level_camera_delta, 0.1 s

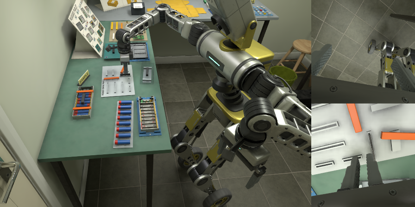R -149 743 1067, 1 100 0, -13 0 99, 14. L 238 563 350, 0 100 0, -46 0 89, 110. Base. Camera 1623, 2 68 73, 100 -2 0

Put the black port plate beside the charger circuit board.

R491501519500499501500 L500500500 B500500500
